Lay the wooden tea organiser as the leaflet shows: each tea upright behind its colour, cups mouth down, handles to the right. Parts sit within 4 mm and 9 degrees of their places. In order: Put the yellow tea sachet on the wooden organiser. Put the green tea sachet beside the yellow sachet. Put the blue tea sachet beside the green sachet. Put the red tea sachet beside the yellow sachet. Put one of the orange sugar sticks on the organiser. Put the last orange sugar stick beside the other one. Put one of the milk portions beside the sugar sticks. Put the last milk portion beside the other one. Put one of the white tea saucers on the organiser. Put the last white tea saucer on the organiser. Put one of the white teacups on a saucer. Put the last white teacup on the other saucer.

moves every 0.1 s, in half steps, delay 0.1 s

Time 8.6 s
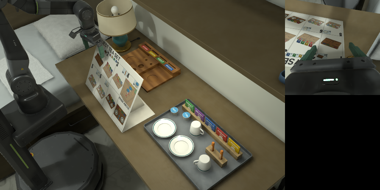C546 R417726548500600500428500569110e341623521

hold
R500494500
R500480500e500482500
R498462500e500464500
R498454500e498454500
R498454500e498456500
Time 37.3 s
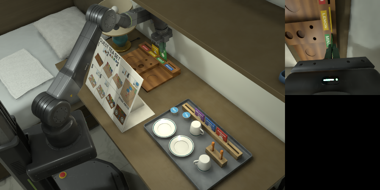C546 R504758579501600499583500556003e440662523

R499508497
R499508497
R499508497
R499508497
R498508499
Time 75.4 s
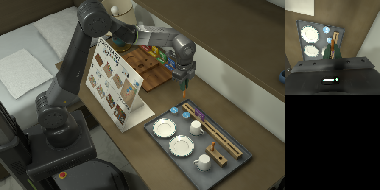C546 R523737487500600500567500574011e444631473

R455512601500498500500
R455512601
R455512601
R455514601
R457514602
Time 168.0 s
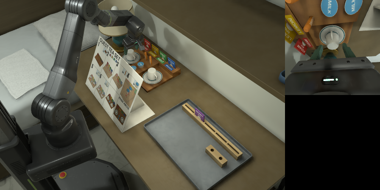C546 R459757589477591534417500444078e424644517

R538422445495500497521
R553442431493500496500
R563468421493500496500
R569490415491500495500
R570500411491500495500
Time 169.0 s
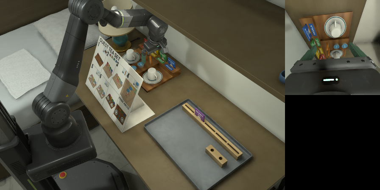C546 R492744548484596522417499444110e434634497

R533500457497500496500
R515498477
hold
hold
hold
hold
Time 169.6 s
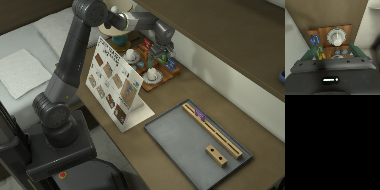C546 R498744541486597520417500444110e438635493

hold
R498500499
hold
hold
hold
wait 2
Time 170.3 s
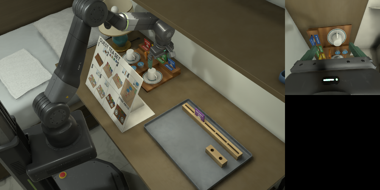C546 R498744541486597520417500444110e438635493

hold
hold
hold
hold
hold
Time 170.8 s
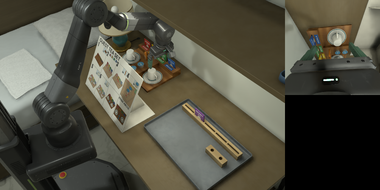C546 R498744541486597520417500444110e438635493

done
